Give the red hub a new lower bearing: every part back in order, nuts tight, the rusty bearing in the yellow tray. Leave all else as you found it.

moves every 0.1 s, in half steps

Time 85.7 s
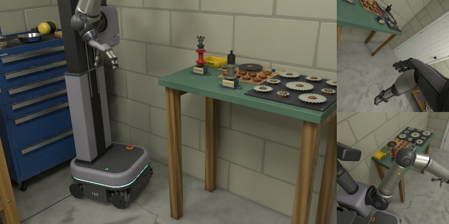C523 R432599620500600500592500461081t513490603i518589604m503590605r489590602e418515688

R499498502
Rm500499500
Ri498500500m500484499r500491501
R501498502i496500500m500463488r500464495
Ri496500500m501452468r502446473
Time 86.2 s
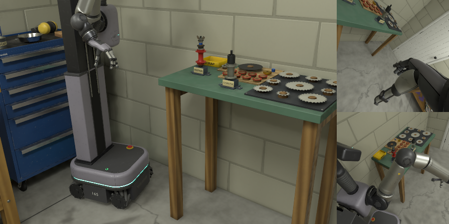C523 R432599620500600500592500461074t513490603i515589604m503563600r489567602e418516688

Ri497500500m502463463r502455456
Rm502483472r502478459
Rr501496477
Rm500498494
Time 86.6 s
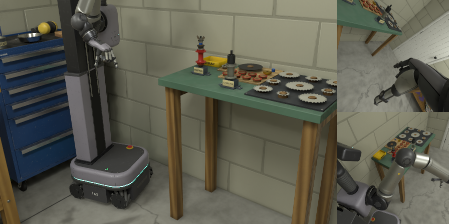C523 R432599620500600500592500461061t513490603i513589604m505537566r492533557e418515688

Rt500501500m500500496r500500497
R499474502t500509501i500492501
R499436502t500513501i500489501
R501402502t500515501i500487501m500500499
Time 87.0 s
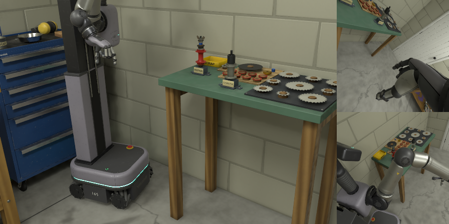C523 R432594620500600500592500461047t513499604i513580605m505537563r491533555e418514690

R501386504t500507501i500493501e506480542
R501382504t501524499i501475499m500500498r500501498e507482540
R499382502t500504500i500496500m500499500r500501500e505484533
R499404502t501522496i501479497m500500498r500501499e500488523
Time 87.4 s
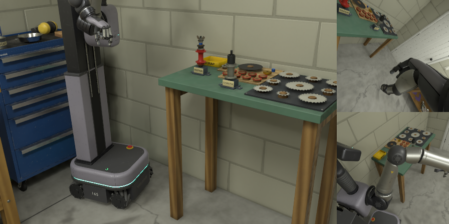C523 R432576620500600500592500461022t513515605i514562606m505537562r491534554e419511697

R499442502t499494500i499507500m500500501r500500501
Rt499492500i499507500
Rt499487501
hold
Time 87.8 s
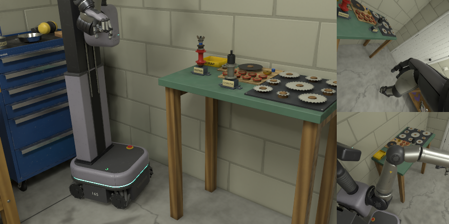C523 R432569620500600500592500461032t512509605i513570606m505537562r491534555e419510698

R501498502
hold
hold
R501498504
R501496504
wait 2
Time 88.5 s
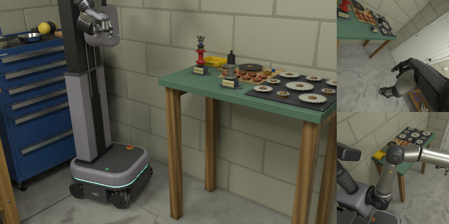C523 R432569621500600500592500461034t512507605i512571606m505537562r491534555e419510699

R501498502
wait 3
B500496505
B499490512
B499484520
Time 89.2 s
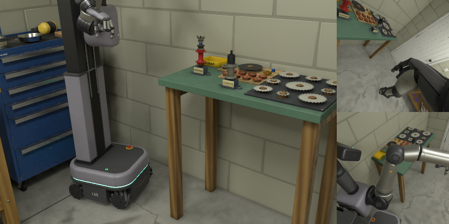C523 R434569620500600500593500463034t512507605i512571606m505537562r491534555e419510697

B498478528
B498472536
B498466543
B499461550
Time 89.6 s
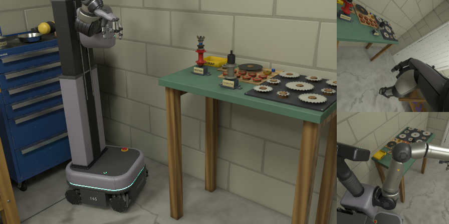C523 R442569615500600500596500471034t512507605i512571606m505537562r491534555e422510689

B499456556
B498451561
B498447566
B499444571
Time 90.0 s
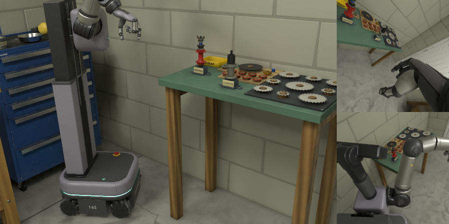C523 R463569606500600500600500491034t512507605i512571606m505537562r491534555e428510676

B499441575
B499439578
B499437581
B499436582
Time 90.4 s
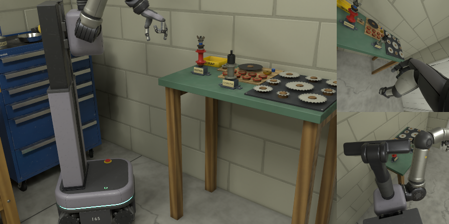C523 R487569601500600500599500511034t512507605i512571606m505537562r491534555e439510661

B499435582
B499435582
B499436581
B499438579
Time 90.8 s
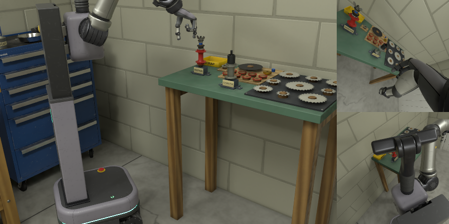C523 R515569603500600500593500536034t512507605i512571606m505537562r491534555e454510649

B499440577
B499443574
B499446569
B499449564
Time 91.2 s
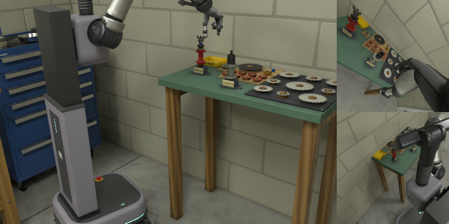C523 R543569612500600500581500558034t512507605i512571606m505537562r491534555e470510642

B498453559
B498458554
B498463547
B498469540
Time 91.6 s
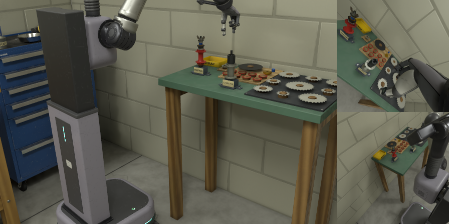C523 R559569620500600500572500570034t512507605i512571606m505537562r491534555e483510638

B499475532
B499481525
B499487517
B499493509
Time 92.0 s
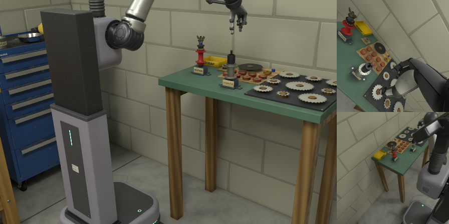C523 R567569626500600500565500576034t512507605i512571606m505537562r491534555e489510638

hold
hold
hold
hold
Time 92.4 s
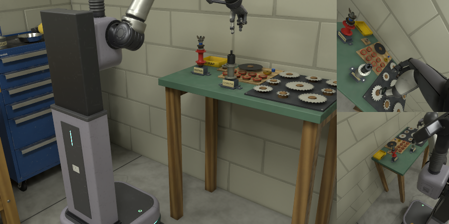C523 R567569627500600500564500577034t512507605i512571606m505537562r491534555e489510638

hold
R498500501
R495502511499498504500
R491510524500494508500e505502497
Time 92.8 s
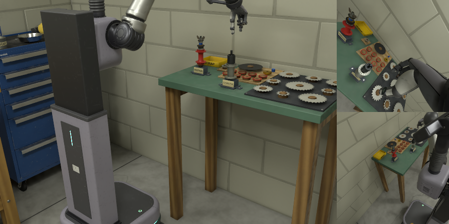C523 R568569627500600500564500577034t512507605i512571606m505537562r491534555e489510638

R488518540499488516500e509502492
R483526558498482522500e510504486
R477532572495478530500e514504487
R468532587494474534500e517506486
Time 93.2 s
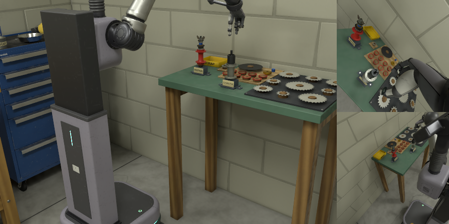C523 R565573634490599499558507581034t512507605i512571606m505537562r491534555e491511636

R461528595490470535500e517506484
R457522602488468534500e518508482
R454510605483466530500e518508480
R454498605481466523500e518508480
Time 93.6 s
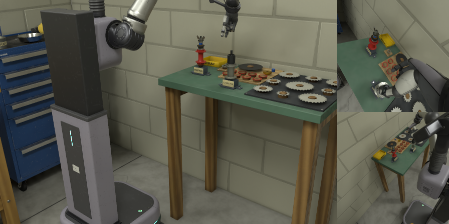C523 R558578652469594487537524590034t512507605i512571606m505537562r491534555e494512634

R455482603479466515500e517508478
R458466600480470504500e517508478
R464450594482474497500e515508477
R470436587485480487500e513508477
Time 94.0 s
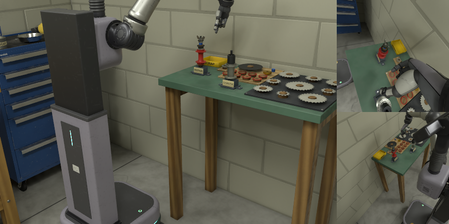C523 R551573668468590470519537591034t512507605i512571606m505537562r491534555e496513631

R476422581489486480500e513506477
R481412572495492474500e511506476
R486404563501500469500e509504476
R487400550505504468500e507504477
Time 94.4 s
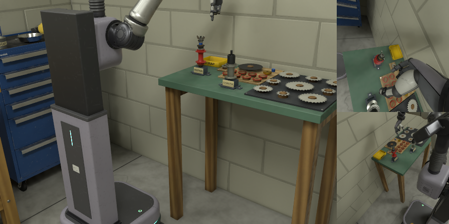C523 R548560681482591464518539590034t512507605i512571606m505537562r491534555e498514627

R490400541509508469500e506504479
R493406531512510474500e506504481
R494416521513512477500e505502483
R496430513513512483500e502502486
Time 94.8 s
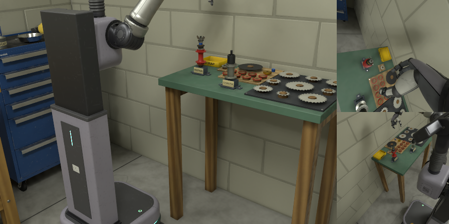C523 R547546686494595469528532591034t512507605i512571606m505537562r491534555e499514624

R495446509510510486500e501502488
R496464505509506492500
R497480503
hold
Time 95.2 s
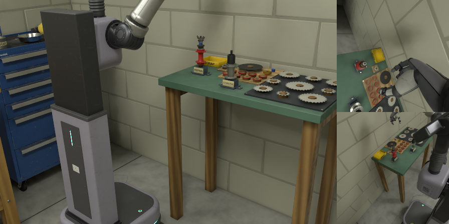C523 R547537688499597475535524591034t512507605i512571606m505537562r491534555e499515622

hold
hold
hold
R497506503498502499500
R495528511495502503500e514512502
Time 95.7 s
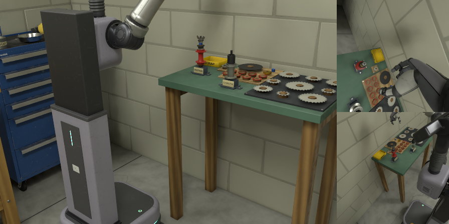C523 R547537688500597475535523591034t512507605i512571606m505537562r491534555e499515622

R492558521490504505500e529524502
R487592531487508509500e547540503
R480618540486512511500e558552502
R472630544489514507500e567568499
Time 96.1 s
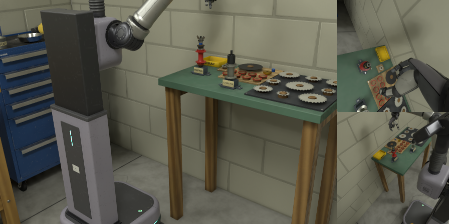C523 R545553693493595468538532587034t512507605i512571606m505537562r491534555e506520623

R467628542495516503500e569580491
R463614539506518495500e568588482
R465592533517522491500e562592474
R469566528527526487500e551592467
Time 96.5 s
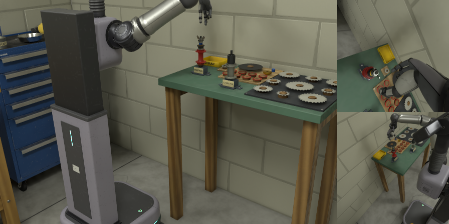C523 R540572700492596472548528583034t512507605i512571606m505537562r491534555e517534621

R477540520534528485500e540586462
R485518514538528484500e530576461
R494502507537526486500e520562460
R497494503531520488500e513546470
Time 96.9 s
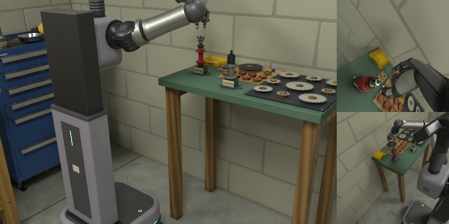C523 R538576703498600493562507578034t512507605i512571606m505537562r491534555e523547615

R498492501521514494500
R498494501
hold
hold
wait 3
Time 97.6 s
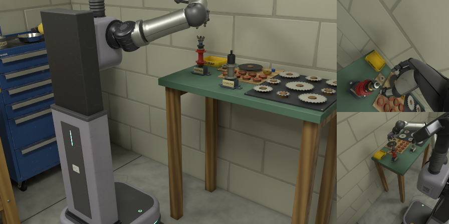C523 R538575703499600500566500575034t512507605i512571606m505537562r491534555e524550612

hold
R471524491501500498500
R448548485
R446558484
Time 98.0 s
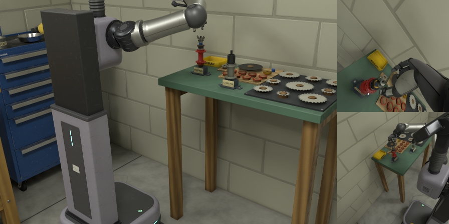C523 R533580702500600500566500575034t512507605i512571606m505537562r491534555e524552610

R464552489
R483548495
R492544498
R490532493
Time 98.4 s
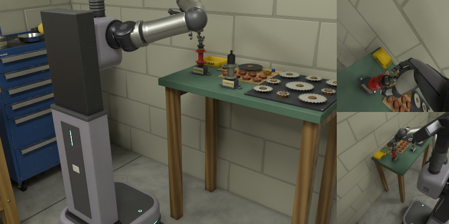C523 R530588700500600500566500575034t512507605i512571606m505537562r491534555e524554608

R486516485
R483504480
R483498478
R485498475
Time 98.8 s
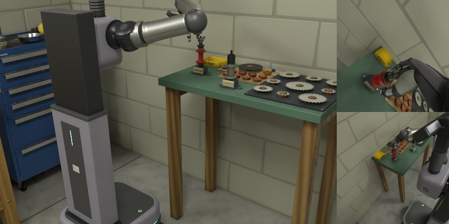C523 R528590698500600500566499576036t512507605i513575605m505537562r491534555e523555605

R490498472i500496500
R495498469i500495500
R503498468i500494500
R516498467
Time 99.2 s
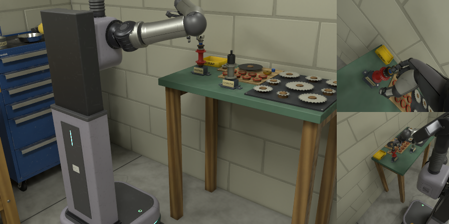C523 R527590693500600500565500576036t512507605i513574605m505537562r491534555e522557601

R530498469i499494500
R544498484i499495500
R551498505
R543500530i499500500e510496530
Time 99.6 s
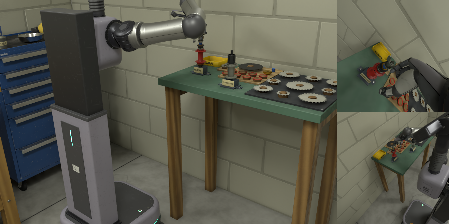C523 R534589690500600500565500576031t512507605i513565605m505537562r491534555e522559598

R528500548i499503500
R504500556i499505500
R480500554i499507500
R459498540i499507500
